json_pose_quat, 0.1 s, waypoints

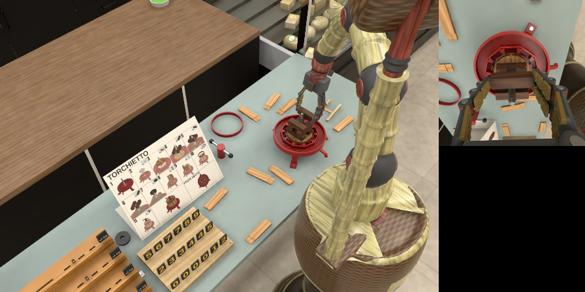R 477 -287 177, -1 20 -98, -100 -7 -1, 79. Base. Camera -261 724 1415, 52 -38 -76, -64 -76 -5
{"arm": {"position": [0.477, -0.287, 0.177], "rotation": [0.072, -0.728, 0.678, 0.074], "gripper": 0.079}, "base": [0.000, 0.000, 0.000]}

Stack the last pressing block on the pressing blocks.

{"arm": {"position": [0.478, -0.288, 0.177], "rotation": [0.071, -0.725, 0.681, 0.072], "gripper": 0.069}, "base": [0.001, 0.000, 0.001]}
